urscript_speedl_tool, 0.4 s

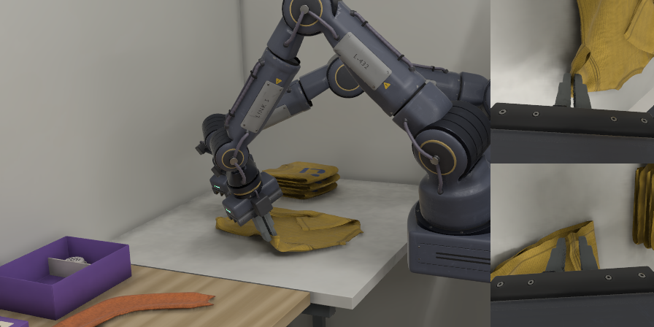R -32 549 1885, 21 87 46, 62 -48 62, 19. L 20 536 1605, 31 89 34, 80 -43 42, 4. Base. Camera 1362, -1 23 97, 100 5 0

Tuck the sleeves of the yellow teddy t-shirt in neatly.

speedl(in_tool([0.000, -0.006, -0.034, 0.04, -0.01, 0.00]), a=5) # right
rq_move(205) # right
speedl(in_tool([0.000, 0.000, 0.000, 0.00, 0.00, 0.00]), a=5) # left
rq_move(243) # left
set_base([0.000, 0.000, 0.000])
